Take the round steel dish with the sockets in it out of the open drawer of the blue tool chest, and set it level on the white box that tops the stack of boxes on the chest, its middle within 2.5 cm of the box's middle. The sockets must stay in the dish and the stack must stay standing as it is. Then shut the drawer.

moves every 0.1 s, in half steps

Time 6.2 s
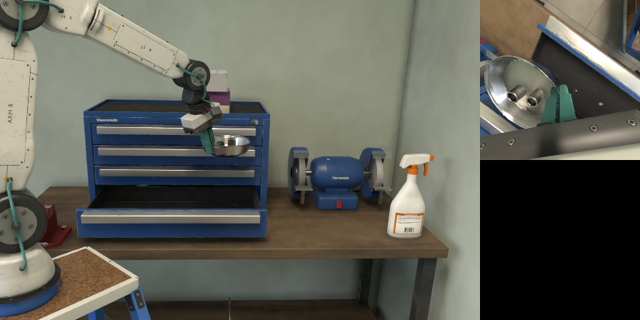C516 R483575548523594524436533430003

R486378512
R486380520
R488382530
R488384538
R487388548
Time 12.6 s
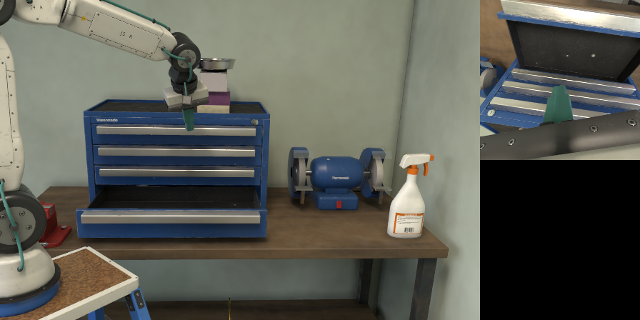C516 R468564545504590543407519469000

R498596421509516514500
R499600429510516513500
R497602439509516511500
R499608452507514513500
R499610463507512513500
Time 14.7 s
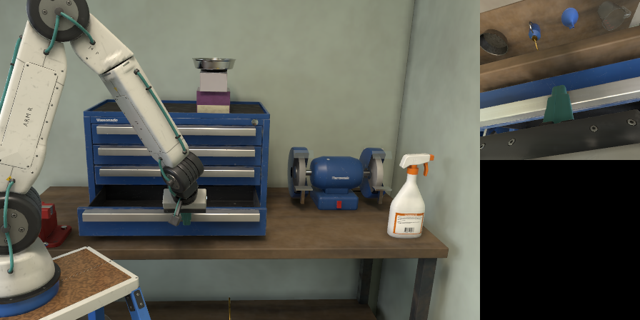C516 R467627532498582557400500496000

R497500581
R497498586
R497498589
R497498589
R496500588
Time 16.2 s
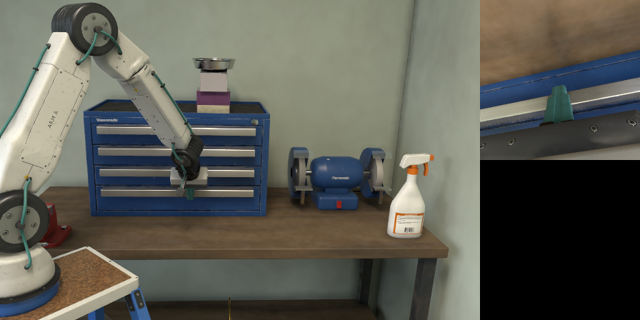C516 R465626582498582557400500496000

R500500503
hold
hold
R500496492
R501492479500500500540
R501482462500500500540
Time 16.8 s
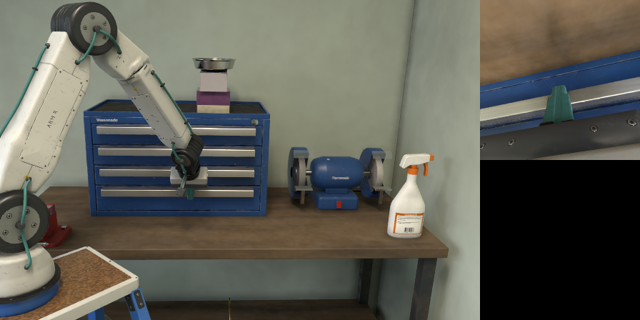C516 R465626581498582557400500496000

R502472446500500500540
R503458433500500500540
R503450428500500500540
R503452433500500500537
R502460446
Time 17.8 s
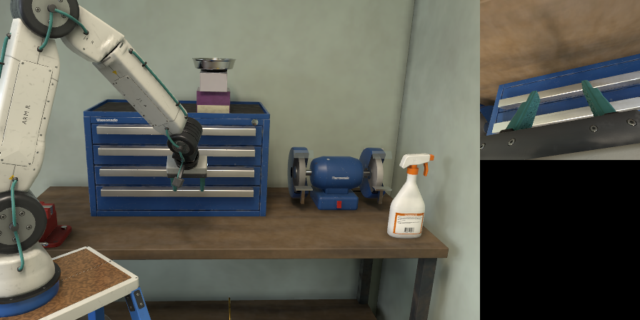C516 R466610557498582558400500496070

hold
hold
hold
hold
hold
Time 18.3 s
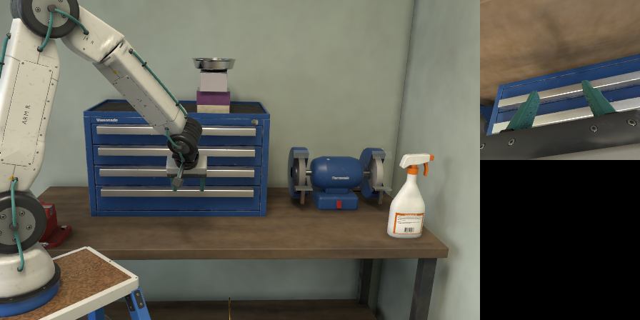C516 R466610558498582557400500496070

hold
hold
hold
hold
hold
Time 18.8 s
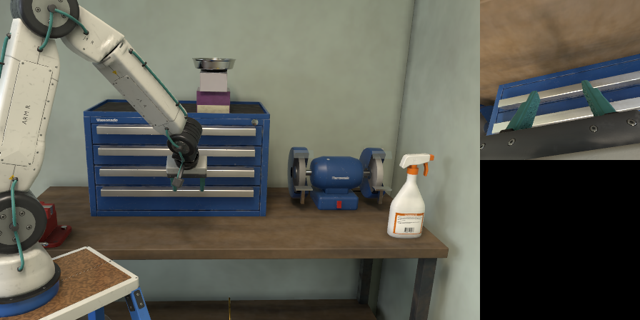C516 R466610558498582557400500496070

done
